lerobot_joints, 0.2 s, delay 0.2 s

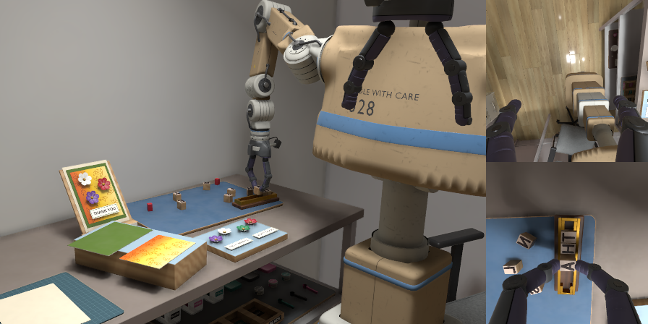R joints 44 128 -128 128 -11 -11 -15, -55 -520 65, 0 0 -100, 9 100 0, 18, tips 0 -17 145, 0 18 146. L joints 142 -3 -147 57 -84 72 -145, 440 212 437, 0 0 -100, 0 -100 0, 126, tips 0 75 146, 0 -74 147. Torso joints 548. Base. Camera 975 509 511, -66 -71 -25, -73 68 2
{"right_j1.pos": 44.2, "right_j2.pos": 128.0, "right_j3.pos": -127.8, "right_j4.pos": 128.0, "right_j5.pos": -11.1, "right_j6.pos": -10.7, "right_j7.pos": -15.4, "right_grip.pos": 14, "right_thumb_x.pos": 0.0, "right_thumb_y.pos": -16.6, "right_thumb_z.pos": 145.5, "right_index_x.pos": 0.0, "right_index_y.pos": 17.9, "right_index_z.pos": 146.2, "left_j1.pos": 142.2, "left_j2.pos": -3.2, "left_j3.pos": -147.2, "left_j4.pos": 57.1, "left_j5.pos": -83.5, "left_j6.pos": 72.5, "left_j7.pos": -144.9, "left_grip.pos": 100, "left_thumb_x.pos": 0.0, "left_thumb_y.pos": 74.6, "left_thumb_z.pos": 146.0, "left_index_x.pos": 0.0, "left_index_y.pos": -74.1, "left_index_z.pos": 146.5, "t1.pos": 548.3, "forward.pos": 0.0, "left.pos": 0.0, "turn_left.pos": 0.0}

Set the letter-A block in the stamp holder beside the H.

{"right_j1.pos": 47.5, "right_j2.pos": 126.0, "right_j3.pos": -130.9, "right_j4.pos": 126.2, "right_j5.pos": -10.8, "right_j6.pos": -11.9, "right_j7.pos": -15.6, "right_grip.pos": 2, "right_thumb_x.pos": 0.0, "right_thumb_y.pos": -6.1, "right_thumb_z.pos": 141.6, "right_index_x.pos": 0.0, "right_index_y.pos": 2.2, "right_index_z.pos": 140.4, "left_j1.pos": 141.8, "left_j2.pos": -2.5, "left_j3.pos": -145.5, "left_j4.pos": 57.5, "left_j5.pos": -84.1, "left_j6.pos": 70.8, "left_j7.pos": -144.5, "left_grip.pos": 100, "left_thumb_x.pos": 0.0, "left_thumb_y.pos": 74.5, "left_thumb_z.pos": 146.0, "left_index_x.pos": 0.0, "left_index_y.pos": -74.1, "left_index_z.pos": 146.5, "t1.pos": 551.2, "forward.pos": 0.2, "left.pos": -0.1, "turn_left.pos": 0.0}
